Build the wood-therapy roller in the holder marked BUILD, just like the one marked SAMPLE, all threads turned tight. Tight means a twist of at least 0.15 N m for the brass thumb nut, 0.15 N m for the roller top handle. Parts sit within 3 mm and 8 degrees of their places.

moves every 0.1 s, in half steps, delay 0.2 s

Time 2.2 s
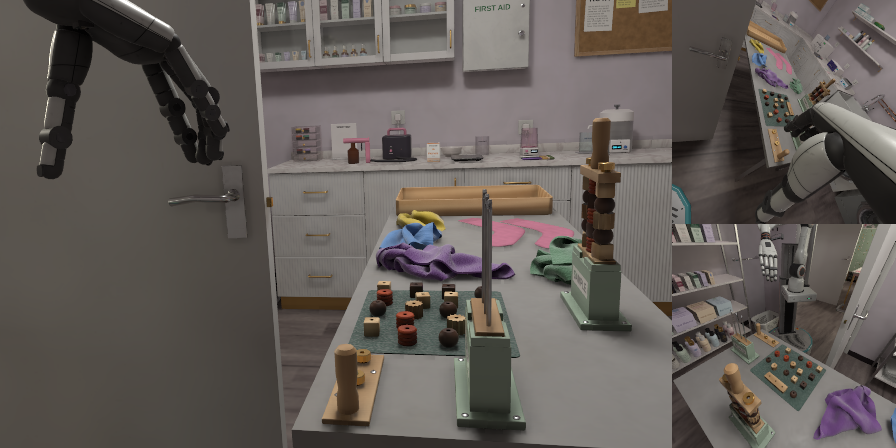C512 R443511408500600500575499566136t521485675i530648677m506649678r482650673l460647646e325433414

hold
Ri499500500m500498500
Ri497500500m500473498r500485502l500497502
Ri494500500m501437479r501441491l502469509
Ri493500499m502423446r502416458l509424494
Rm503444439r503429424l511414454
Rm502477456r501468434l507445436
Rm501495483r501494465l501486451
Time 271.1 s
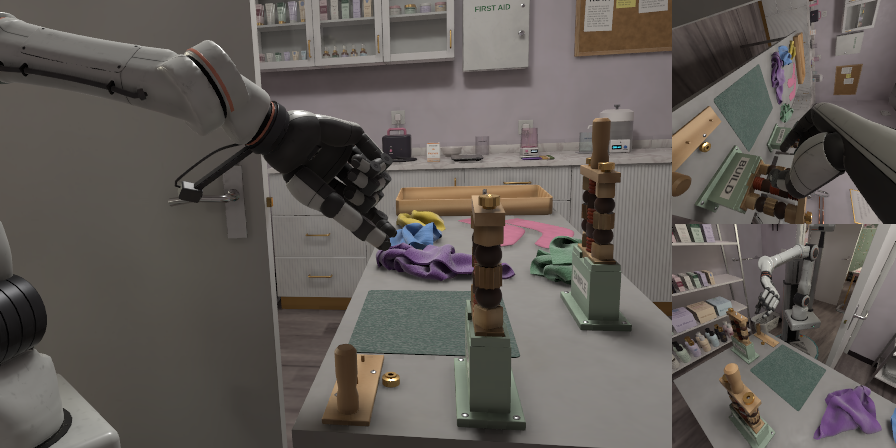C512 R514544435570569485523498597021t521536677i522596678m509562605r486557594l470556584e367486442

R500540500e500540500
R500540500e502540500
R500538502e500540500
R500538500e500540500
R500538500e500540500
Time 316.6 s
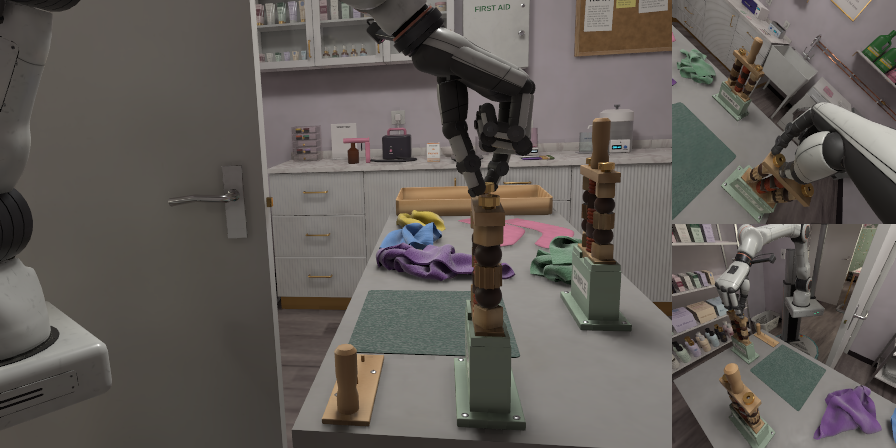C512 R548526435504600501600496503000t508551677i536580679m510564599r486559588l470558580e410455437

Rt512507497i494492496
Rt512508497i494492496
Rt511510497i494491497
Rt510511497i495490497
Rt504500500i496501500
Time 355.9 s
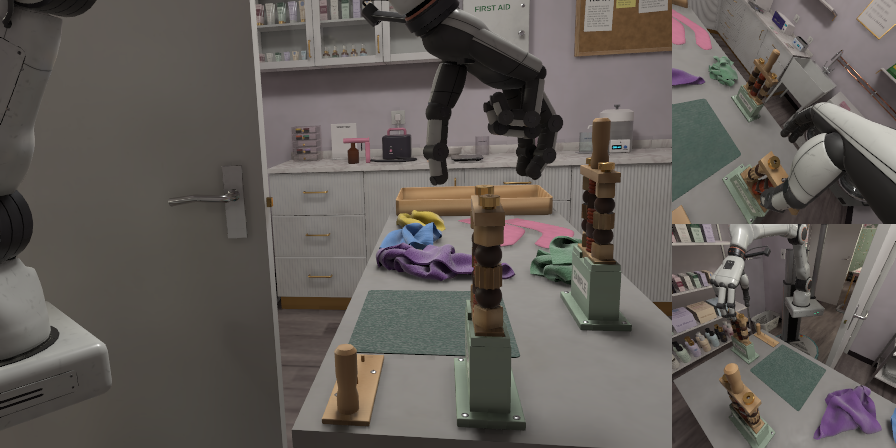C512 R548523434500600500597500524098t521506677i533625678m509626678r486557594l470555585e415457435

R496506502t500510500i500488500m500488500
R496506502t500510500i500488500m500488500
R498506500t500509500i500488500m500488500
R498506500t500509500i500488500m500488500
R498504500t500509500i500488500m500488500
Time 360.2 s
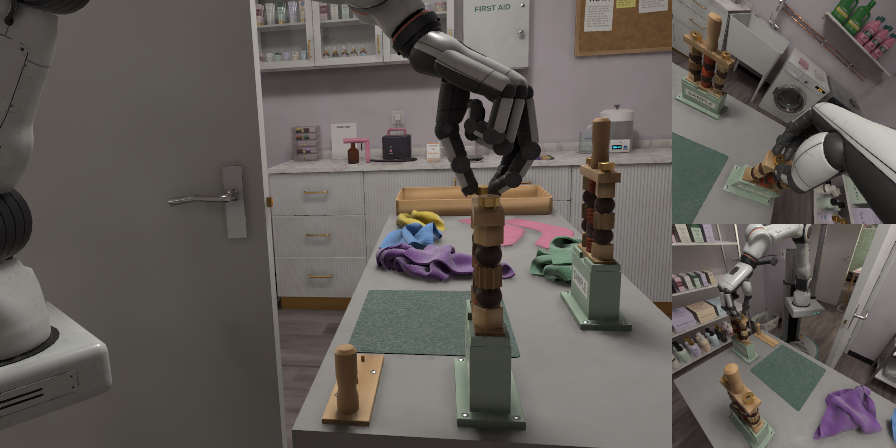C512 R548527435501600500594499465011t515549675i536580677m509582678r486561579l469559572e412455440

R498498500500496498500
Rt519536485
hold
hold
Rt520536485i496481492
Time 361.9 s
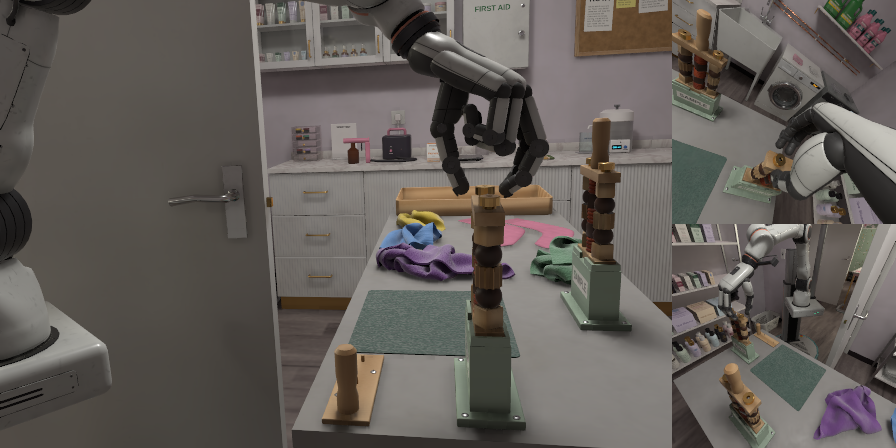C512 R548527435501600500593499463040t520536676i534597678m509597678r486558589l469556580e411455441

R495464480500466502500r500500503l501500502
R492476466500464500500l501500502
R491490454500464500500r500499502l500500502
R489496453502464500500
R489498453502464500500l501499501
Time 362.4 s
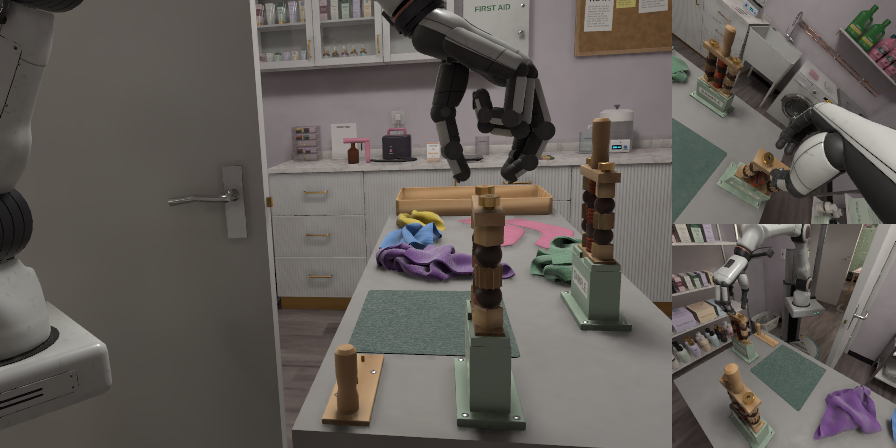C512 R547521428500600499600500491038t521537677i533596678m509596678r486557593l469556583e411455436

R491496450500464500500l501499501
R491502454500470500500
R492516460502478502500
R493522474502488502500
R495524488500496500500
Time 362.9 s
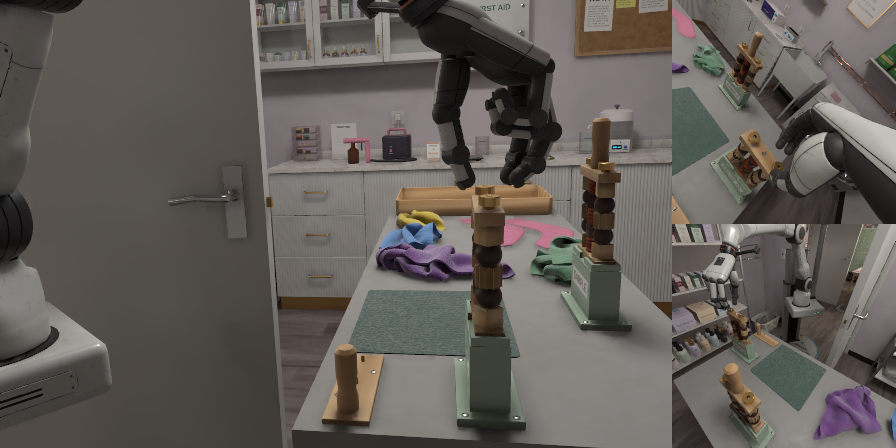C512 R545523416500600499598500521038t521537677i533596678m509596678r486557594l470555584e414457430

R496516498
R496506502
hold
R498498500
hold
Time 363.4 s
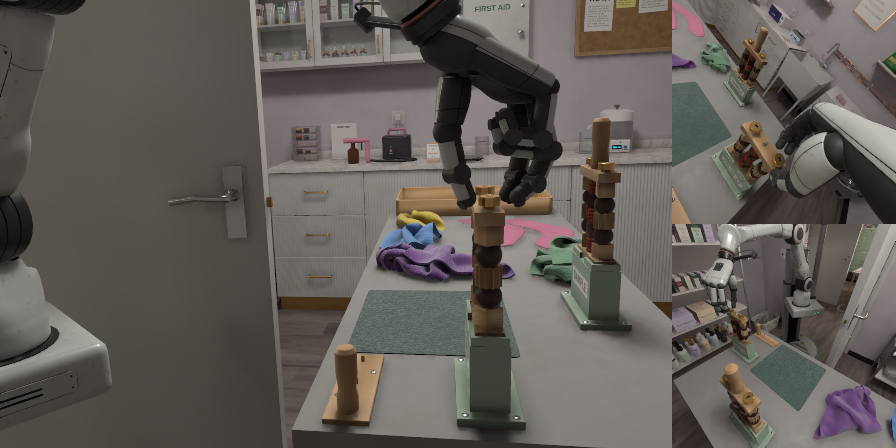C512 R545527414500600500597500523038t521537677i533596678m509596678r486557594l470555585e414457429

Rt500505500i500494500m500495500
R496498504
R494498504t500505500i500494500m500494500
Rt500504500i500494500m500494500
Rt500504500i500494500m500494500
Rt500504500i500494500m500494500
Rt500505500i500494500m500494500
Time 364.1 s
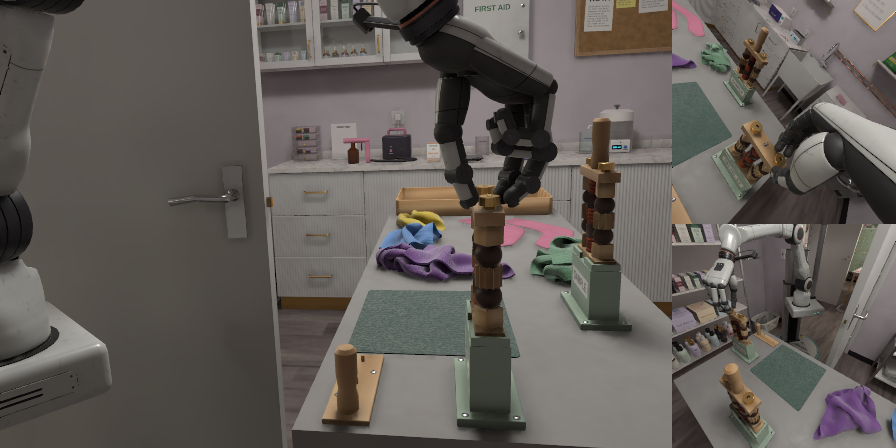C512 R544527415500600499597500523023t521543677i533588678m509588678r486557594l470555585e414457429

Rt500501500i500498500m500499500
Rt501514496i499493497m499494497r500501498l500500498
Rt503529489i497486494m499487493r500500496l501500496
Rt505539484i496481492m499482491r500500496
Rr500500496l501501496
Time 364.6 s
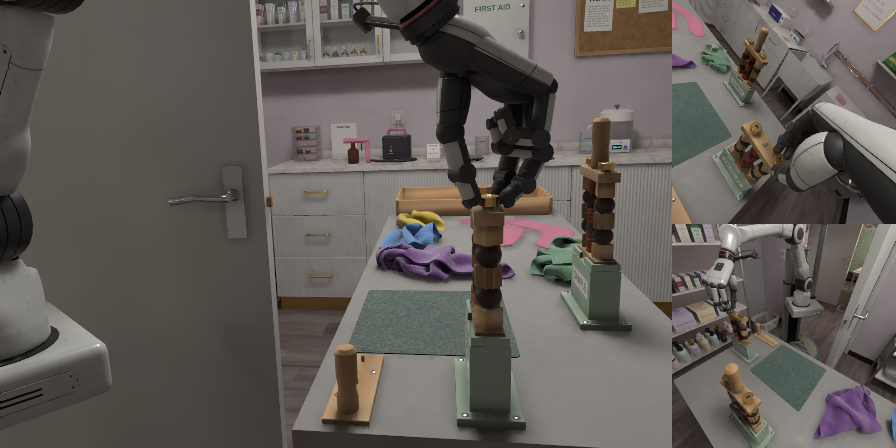C512 R544527415500600499597500523016t521547677i534583678m509584678r486557593l470555583e414457429

Ri497480492m499482491r500500496l501501496
Rr500500496
Rr500501496l500501497
R498496504r500501496l500501497
hold
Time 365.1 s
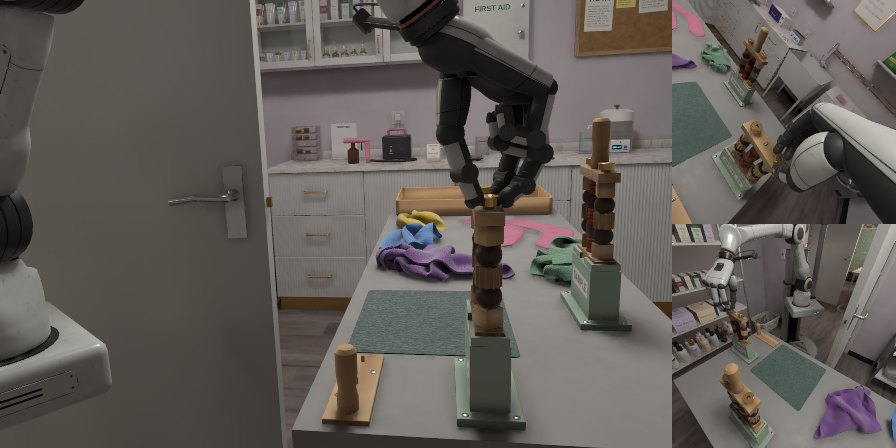C512 R544527414500600500597500523013t521549676i535583678m509583677r486557586l470556577e414457429

Rr499501496l500501497
hold
hold
R496496500500510500500r500502499l500501499
R496498500500522500500
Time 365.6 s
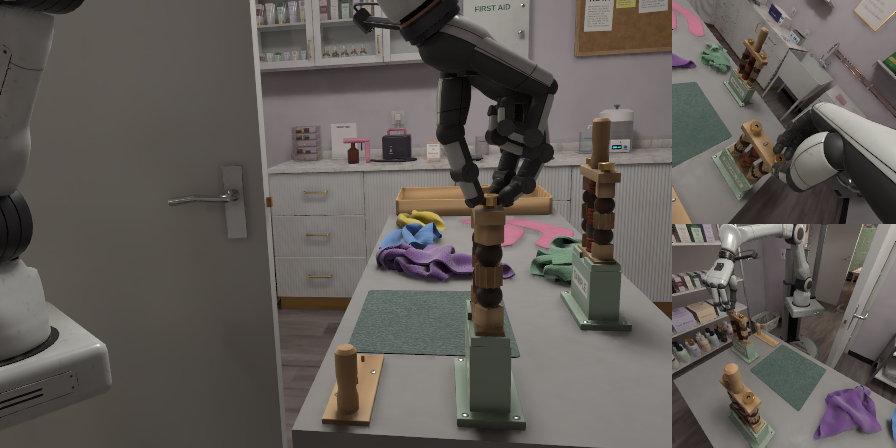C512 R544527415500600499597500523013t521549676i535583678m509583677r486558581l469558573e414457429

R496496502500526500500
R498496502500526500500r499502499
R498496502500528498500
R496496502498528498500
R496496502498528500500
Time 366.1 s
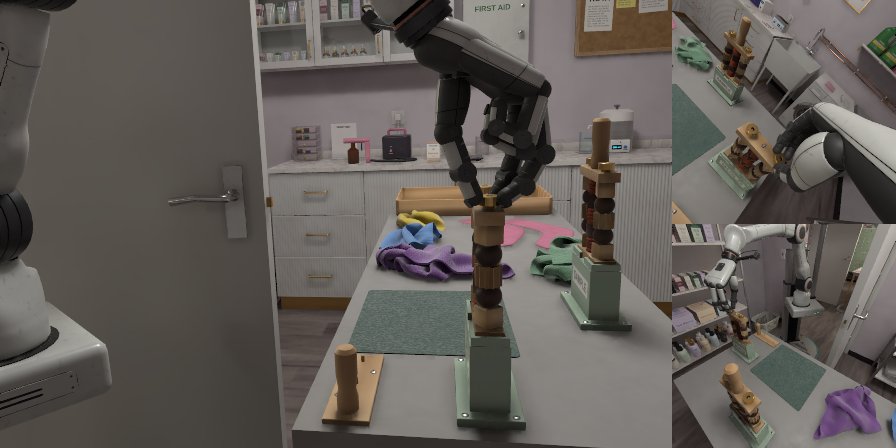C512 R544527415500600500600500502012t518549676i535582678m509584677r486560580l469559572e410455432

R498496500498528500500t511536485m499481491
R498496500498528500500
R496496500500528500500
R496496500500528500500
R498496500498526500500t513536485i494481493
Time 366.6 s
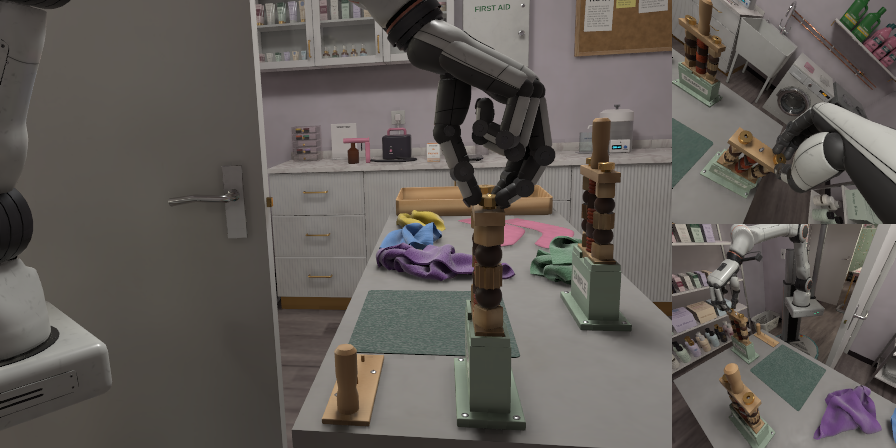C512 R544527415500600500597500476012t516549676i535581677m510584678r485561580l469559572e409454434

R498496500498520500500
R498496498498514500500t515537485
R496496498500512500500
R496496500500510500500
R496496500500510500500t516537484i496481492m498479490
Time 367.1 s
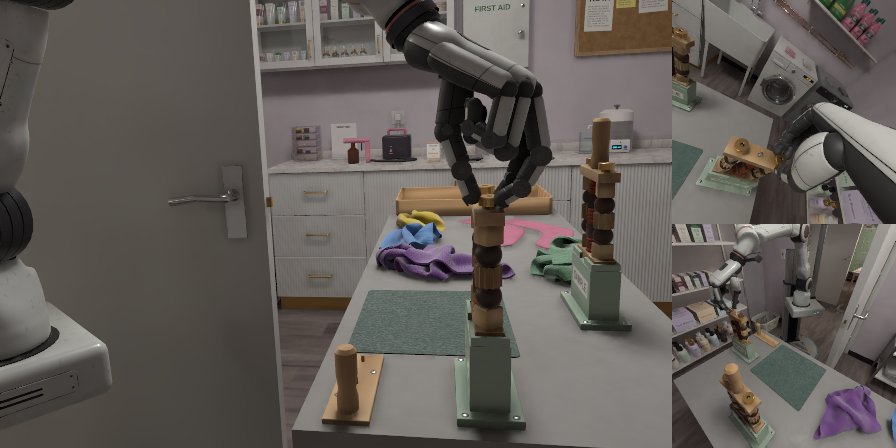C512 R544527415500600500591500458013t516549676i534581678m510585678r485561580l469559572e409454436

R496496500500510500500
R496496500500510500500
R498498500498510502500
R498498498498512500500
R498498498500512500500
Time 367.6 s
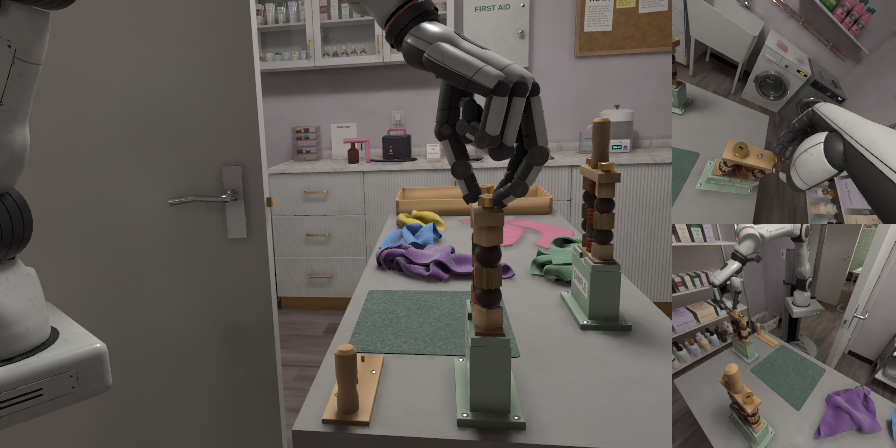C512 R544526415500600500587500451012t521550676i535581678m510585678r485561580l469559572e410455437

R498498500500500500500
R498498500t512536485m498477489
hold
hold
hold
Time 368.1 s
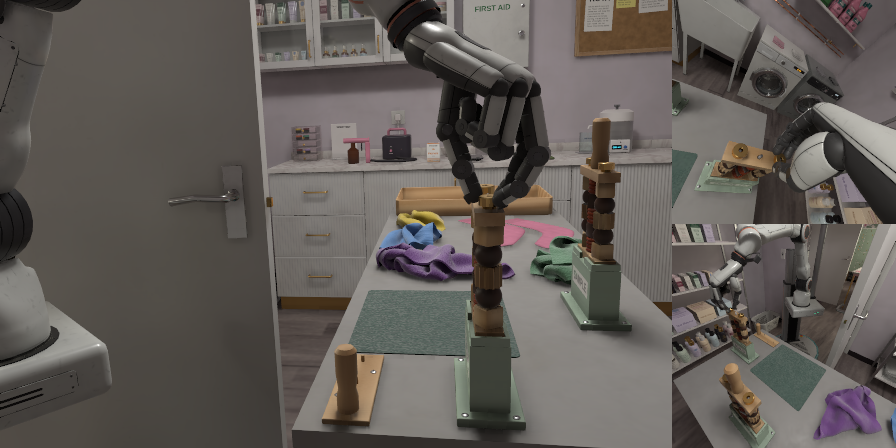C512 R544527415499600500586500450012t521550676i535581678m510586679r485561580l469559572e410455437

Rt511533487i495482492m498478489
Rt505517495i497491497m499489496
Rt499500500i500501500m500500501
Rt500499500m500501500
Rt501499500i500502500m500502500
Rt501499499i500502499m500502499
Rt501498499i500503499m500503499
Rt500491500i500511500m500507499r500500504l500499502
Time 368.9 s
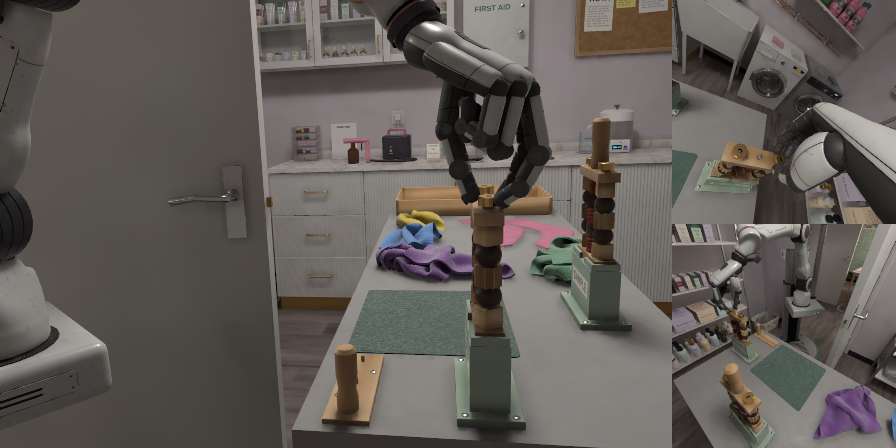C512 R544526415500600500586500449018t521547676i535584678m510588679r485561580l469559572e410455437

Rt500486501i499517500m500510500r500499506l501497508
Rt500490501i498513500m499508500r500497510l501498505
Rt500496501i499505500m499504500l502497505
Ri499499500r500499503l501498504
Rr500500503
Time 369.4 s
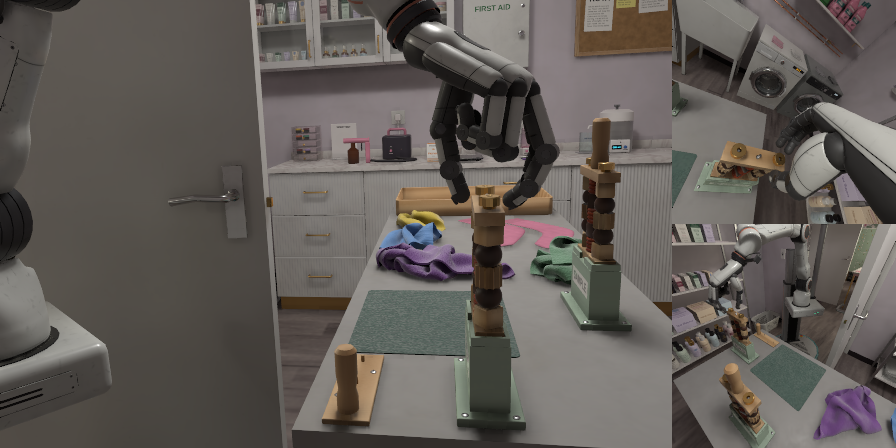C512 R544527415500600500586500449044t521534677i534600678m509599678r486558589l469556579e410455437

R498484500r500500503
R498464500l501500502
R498456500r500499502l501501502
R496466500
R498480500l500501501
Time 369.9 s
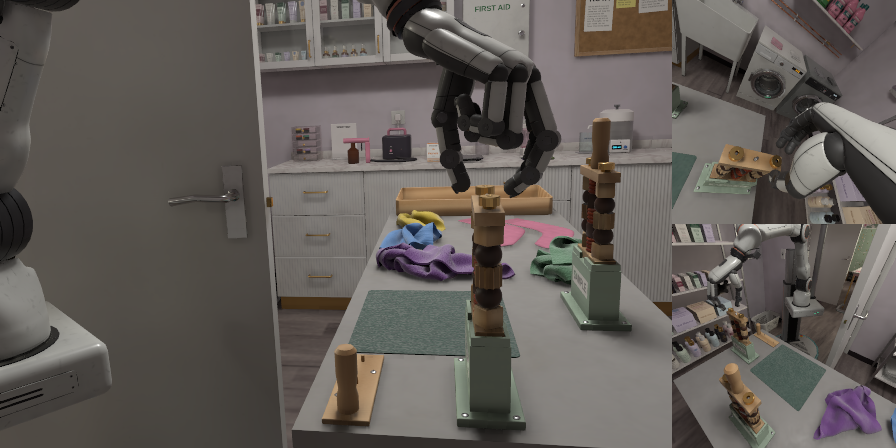C512 R544521415500600500586500449043t521535677i534599678m509599678r486558593l470555583e410455437

hold
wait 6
Ri500500501
Rt500494501i499508502m499493496
Rt500478503i496524504m498475478
Rt500465501i493535501m499465453
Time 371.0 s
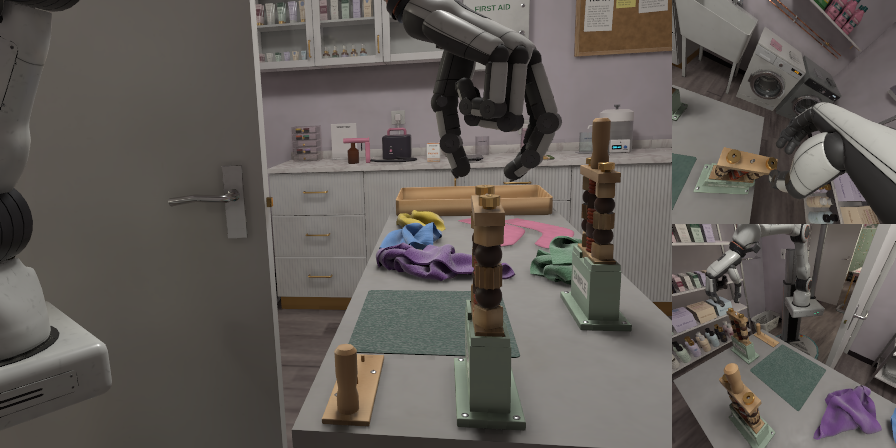C512 R544519415500600500586500449043t521535677i534599678m509598678r486557594l470555584e410455437

Rt501463498i493538496m501473438
Rt500470496i492526495m502490454
Rm501498480
R498500500m500500493
hold
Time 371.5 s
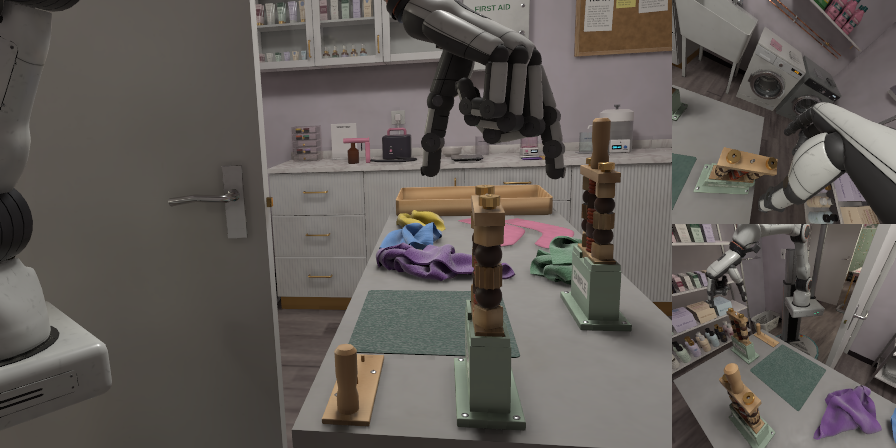C512 R544518415500600500586500449094t521489676i524647677m509562610r486557594l470555584e410455437

hold
hold
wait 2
R478482501500494500500t500509501i499488502
R456470500500486500500t500515501i499483502
R428476498500480498500t500515501i500484501
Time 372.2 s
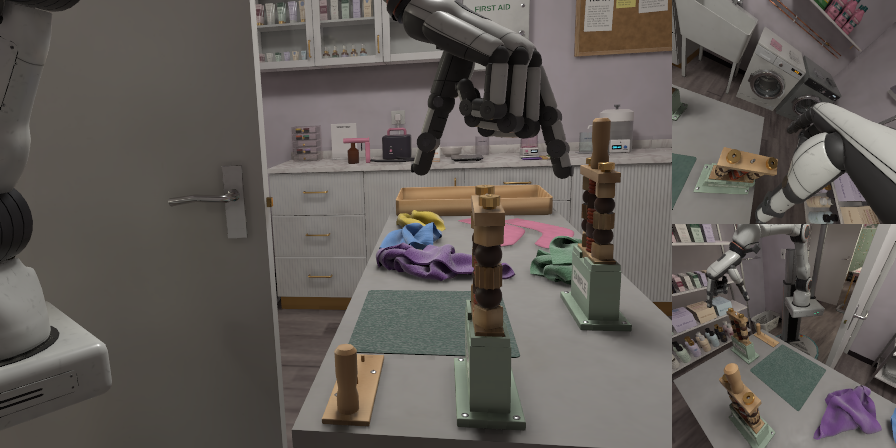C512 R543518415499600500587501450096t521487676i522645677m508561606r486557594l470555584e408454437

R408496497500478500500t500512500i500488500
R404518497502478500500t500512500i500489500
R412540499502476500500t500513500i500488500
R428566500500476502500t500512500i500488500
R446580499500478502500t500511500i500488500
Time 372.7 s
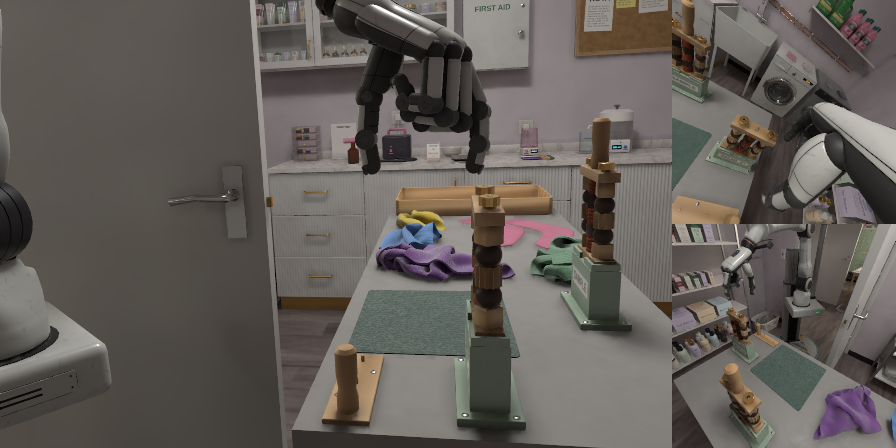C512 R520520415501600500595499470061t521509677i521621678m508561606r486557594l470555584e385448438

R458588500502478502500t500510500i500488500
R460590498502478502500t500510500i500488500
R460590500500478502500t500509500i500488500
R460590500500478500500t500510500i500495500
R462586500502478500500t500510500i500494500
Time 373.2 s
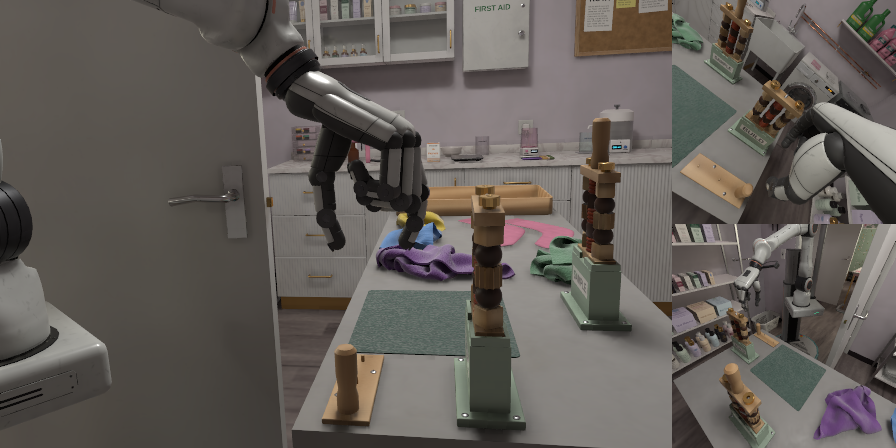C512 R507546415500600499600500493033t521527677i522601678m508561606r486557594l470555584e380447438

R466578498502480500500t500502499i500495499m500501499
R474566499500484500500t501513497i502481496m500501497r500500497l501500498
R484552501500488500500t500503500i499498500m500501500r500500501l501500500
R492536500500492500500t500508499i500494499m500500499r500500499l500500499
R498518500t501517496i501487496m500500497r500501497l500501497
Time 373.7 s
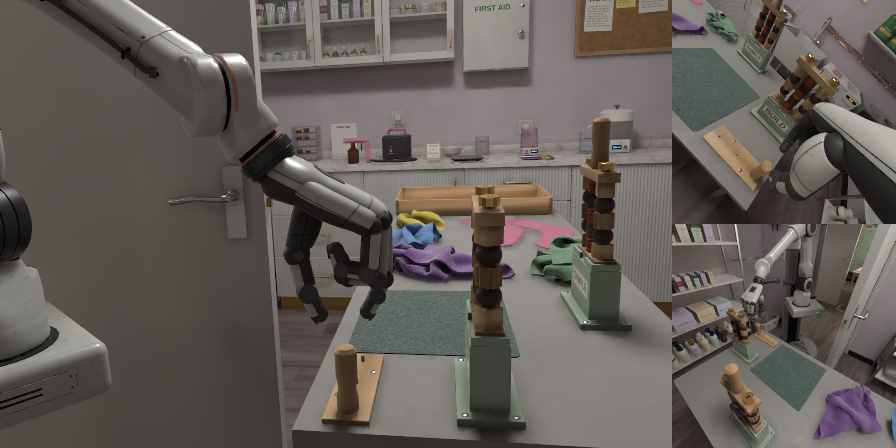C512 R501564415500600500600500508015t522539675i523588676m509562603r486557592l470555583e384448436

R500508502t499498501i499505501m500500501r500500501l500500501
R500506502t500493502r500500502
Rt499488503
hold
R498498500i500501500
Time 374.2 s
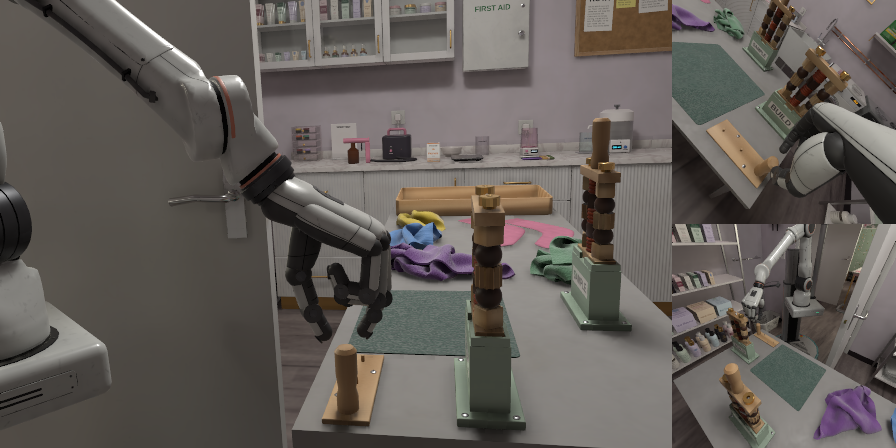C512 R501567415500600500600500510020t521538676i522595678m509562605r486557594l470555584e386448436

hold
hold
Rm499500500
hold
Ri500501500
hold
R502500502
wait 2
R498498500i501500500
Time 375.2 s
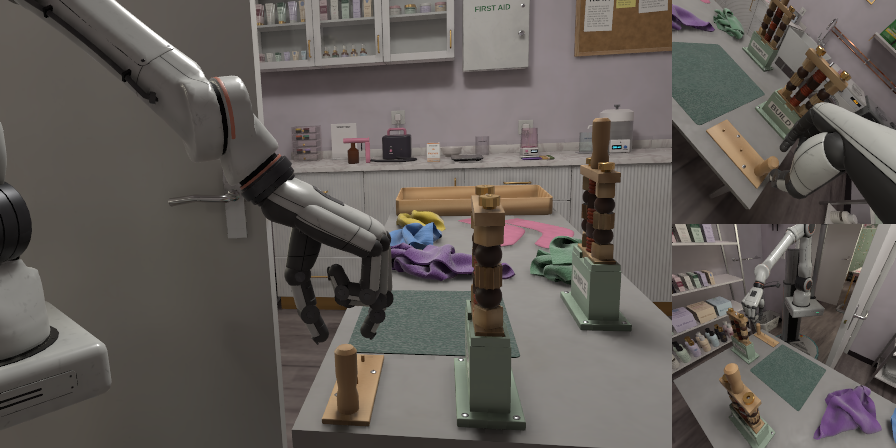C512 R501567415500600500600500510022t521536677i522596678m508562605r486557594l470555585e386448436

hold
R498510500
R498530502
R496542502
R498542502
R498528500500500500500
hold
